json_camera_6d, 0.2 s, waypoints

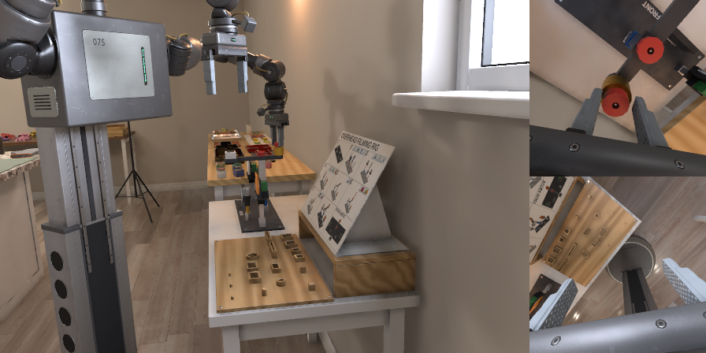R -86 -204 1028, 4 98 20, -54 19 -82, 110. L 52 -136 1797, 5 98 21, -51 -16 84, 40. Base. Camera 512, -4 -98 -20
{"right": {"position": [-0.086, -0.204, 1.028], "rotation": [0.843, 0.071, -0.533, -0.536, 0.192, -0.822], "gripper": 0.110}, "left": {"position": [0.052, -0.136, 1.797], "rotation": [-0.858, 0.151, -0.491, -0.511, -0.158, 0.845], "gripper": 0.040}, "base": [0.000, 0.000, 0.000]}

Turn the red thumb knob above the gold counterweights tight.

{"right": {"position": [-0.086, -0.204, 1.028], "rotation": [0.843, 0.072, -0.533, -0.536, 0.192, -0.822], "gripper": 0.110}, "left": {"position": [0.052, -0.136, 1.797], "rotation": [-0.993, 0.072, -0.097, -0.110, -0.210, 0.972], "gripper": 0.029}, "base": [0.000, 0.000, 0.000]}
